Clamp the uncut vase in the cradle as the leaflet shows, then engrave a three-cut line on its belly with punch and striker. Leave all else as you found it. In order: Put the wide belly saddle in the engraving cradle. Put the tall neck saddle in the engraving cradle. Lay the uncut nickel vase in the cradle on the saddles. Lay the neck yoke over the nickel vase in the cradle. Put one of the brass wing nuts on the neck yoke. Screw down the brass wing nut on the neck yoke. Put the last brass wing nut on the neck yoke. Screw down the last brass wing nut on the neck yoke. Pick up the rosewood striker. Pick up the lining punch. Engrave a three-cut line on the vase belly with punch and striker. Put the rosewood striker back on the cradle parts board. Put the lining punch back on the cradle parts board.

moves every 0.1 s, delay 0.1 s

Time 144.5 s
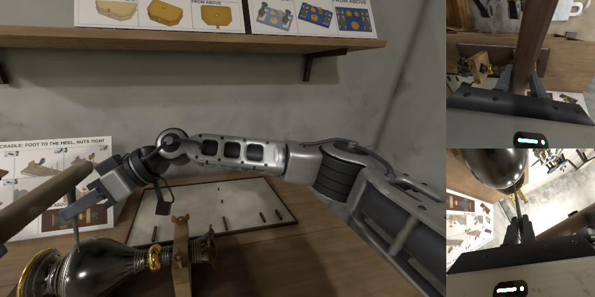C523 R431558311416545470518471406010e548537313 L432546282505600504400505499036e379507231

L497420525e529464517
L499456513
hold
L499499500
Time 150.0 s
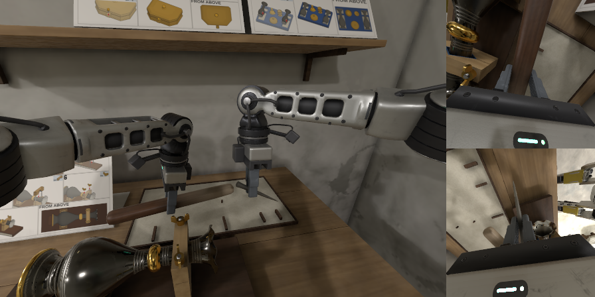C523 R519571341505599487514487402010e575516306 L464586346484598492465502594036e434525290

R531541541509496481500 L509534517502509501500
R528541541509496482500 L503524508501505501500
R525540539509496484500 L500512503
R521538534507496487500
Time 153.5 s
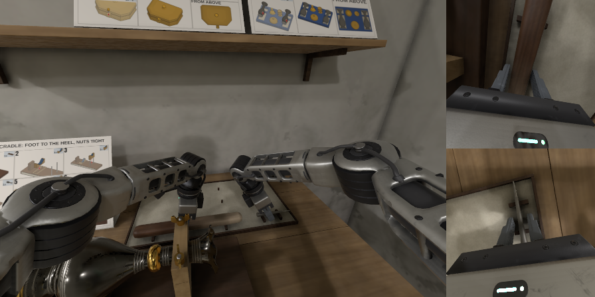C523 R539613368547588509519500402027e558537313 L468612354482598497481500598044e447542292

R501472499500500500540 L499472500500500500526
R502457494501500501540e512470497 L497455499
R503448488500500500540 L494444498
R504443480500501500510 L488438498
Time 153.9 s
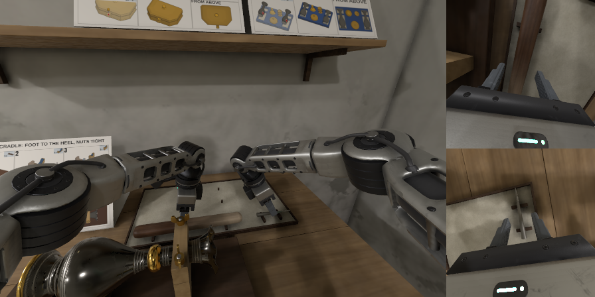C523 R540599366546588510520501402069e563526311 L467598354482598497481499598070e443532292

R505443473 L484438497
R506446472 L484440497
R505450474 L485447497
R504461480 L489474498
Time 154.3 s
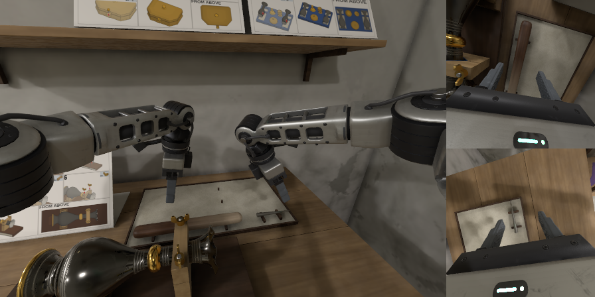C523 R541578357546588510519501402070e571515307 L462574353482598497481499598070e439522290

R503474486 L493500499
R501488493 L497509500
R500496498
L500501500
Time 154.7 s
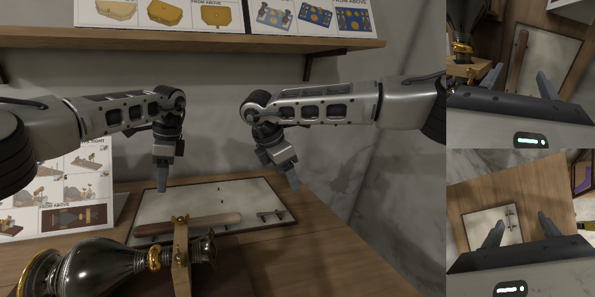C523 R543566351546588509519501402070e575509303 L458569352482598497481500598070e436519289

hold
hold
hold
hold
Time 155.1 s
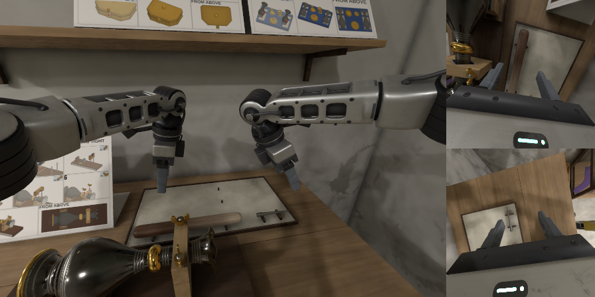C523 R543566350546588509519500402070e575509303 L458569352482598497481500598070e436519289

hold
hold
hold
hold
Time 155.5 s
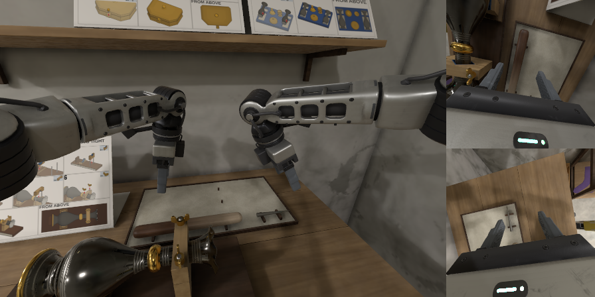C523 R543566350546588509519500402070e575509303 L458569352482598497481500598070e436519289

done
